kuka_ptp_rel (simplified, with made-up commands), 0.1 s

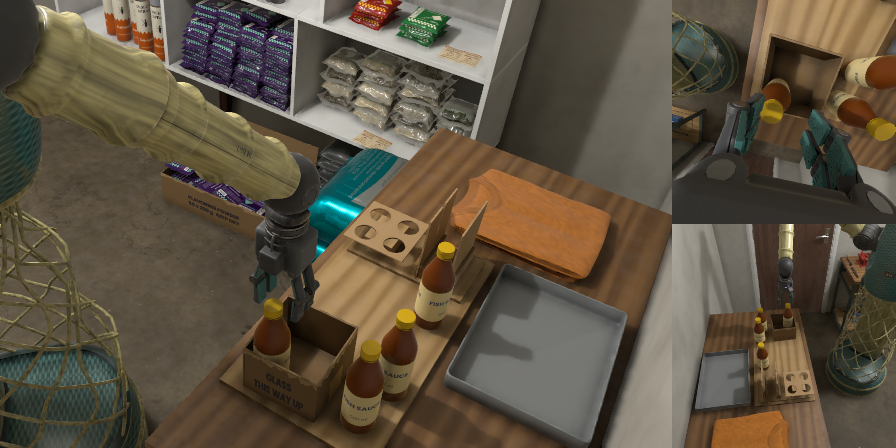R joints 153 51 -1 122 -72 -45 -9, 562 -455 252, 1 0 -100, 69 -72 0, 59. Torso joints 808. Camera 377 -1167 1051, 26 71 -66, 96 -27 9

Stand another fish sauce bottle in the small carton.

PTP_REL {A1 -0.80, A2 0.38, A3 0.91, A4 -2.70, A5 1.45, A6 -1.15, A7 -2.54}
SET_torso({t1 -1.4})
